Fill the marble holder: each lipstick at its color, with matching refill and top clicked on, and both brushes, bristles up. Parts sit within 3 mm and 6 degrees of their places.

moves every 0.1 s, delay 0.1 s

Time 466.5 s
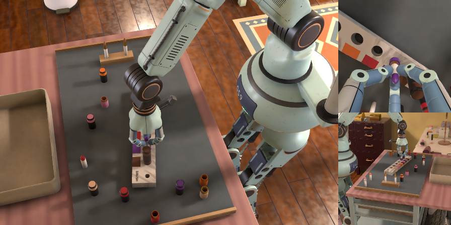C553 R489748412500600500512500401008t500489646i510506646m489507646e539622444

R500517500t500525483i469482473m531482473
R500514500
R500507500
R500500500
R500497500
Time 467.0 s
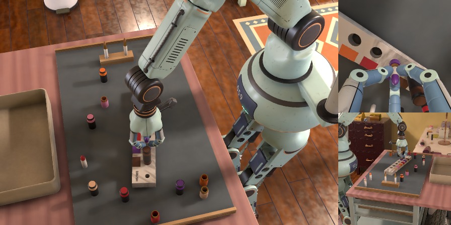C553 R489749413500600500512500401008t500489645i510506645m489507645e540622444

R500495500
hold
hold
hold
R500502500t500520489i475486482m525485482
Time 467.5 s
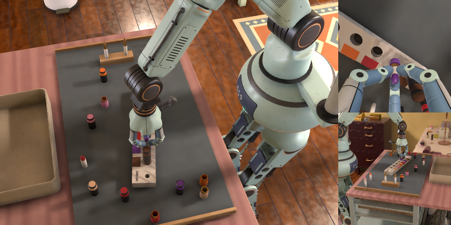C553 R489747413500600500512500401008t500489645i510506645m489507645e540622445

R500504500500501500500t500507497i491495495m509495495
Rt500499500i501500500m499500500
Rt500497500i502501500m498502500
R500501500t500495499i504502499m496502499
R500500500t500489500i509506500m491505500
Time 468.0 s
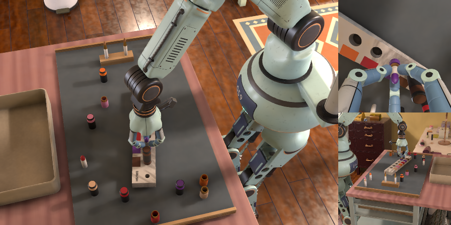C553 R489748413500600500511500401015t500485645i513507645m486508646e540622444

R500495500t500489501i510506501m491505501
R500488500t500493501i507504501m494504501
R500476500500502500500i503502501
R502467497500505500500
R512470485500506500500
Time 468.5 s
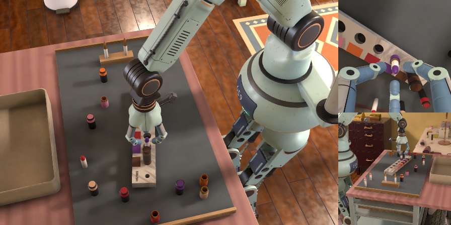C553 R489739412500600500507500400034t500475646i522513646m479513646e544618447

R522480472500506500500
R528493463500506499500
R530504460500507499500
R530512460500507500500
R529516463500506500500
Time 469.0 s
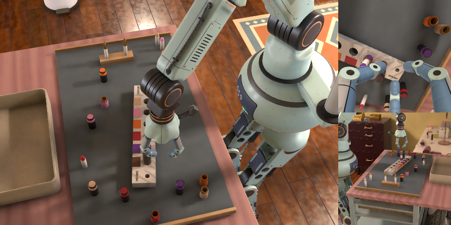C553 R503736393500600500495500400034t500475646i522513647m478513646e551617439

R526520467
R521521473t500499500
R512517484
R506512492
R502506497499501500500
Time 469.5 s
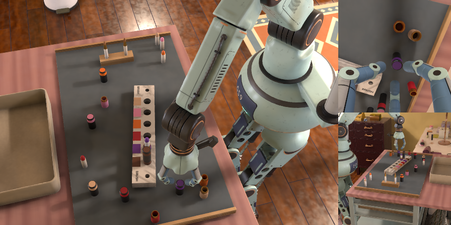C553 R513745381500600500492500400035t500474646i522513647m478513646e552622430

hold
hold
hold
R500503500
R499505499
R499506499
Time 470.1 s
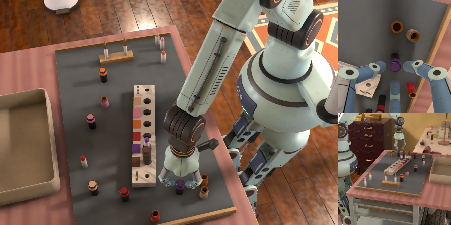C553 R513746381500600500491500400035t500474646i522513647m478513646e551622429

R500508500
R500518500
R500527500
R500525500
R500516500
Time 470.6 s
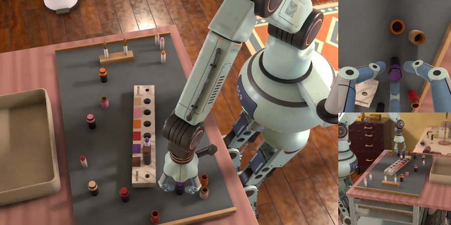C553 R513756380500600500491500400035t500474646i522513647m478513646e548628425

R500508500
hold
hold
R501500500500499500500t500504500i496497500m503498500
hold
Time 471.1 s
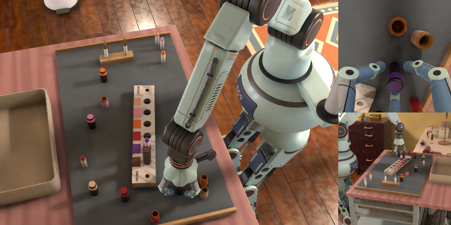C553 R513759380500600500492500400034t500475646i521513647m479513646e547629424

R500500500500499500500t500504500i496497500m503498500
Rt500504500i496498500m503498500
Rt500504500i496498500m503498500
R500499500t500504500i495498500m503498500
R500494501500501500500t500504500i495498500m504498500
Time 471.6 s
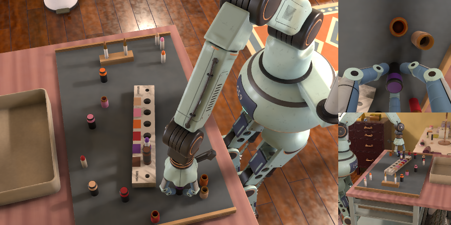C553 R513759380500600500493500400022t500481646i516509647m483510646e547629424

R500488502t500501500i499499499m500499500
R496479507500498500500t500510495i486492492m513492493
R490470513500495500500t500520488i474484481m526485482
R484465521500493500500t500527483i468481473m533481473
R479465527500493500500i469481474m532482474
